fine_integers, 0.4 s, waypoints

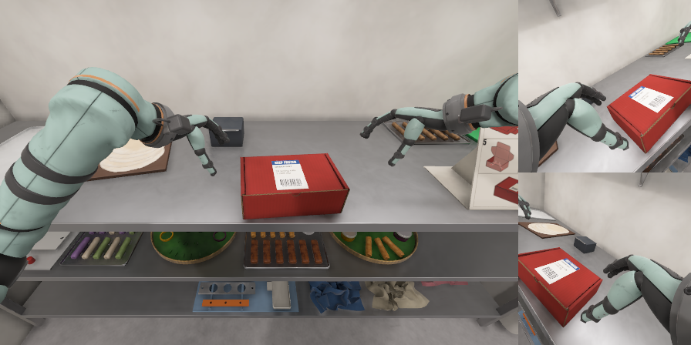R 596 -249 1054, 3 46 -89, 94 30 19, 75, tips 13 -5 104, 18 83 105, 3 83 106. L 568 81 1053, 11 -45 -89, -97 14 -19, 75, tips 13 5 104, 18 -83 105, 3 -83 105. Base. Head 0 24. Camera 214 -1 1282, 79 0 -62, 0 -100 0
59590,-24897,105361,-16203,-23229,-6002,7535,1261,-489,10431,1776,8284,10492,348,8329,10565,56754,8135,105329,18309,-22001,6262,7535,1275,478,10444,1756,-8325,10546,340,-8308,10517,0,0,0,17,4213

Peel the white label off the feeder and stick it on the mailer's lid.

done
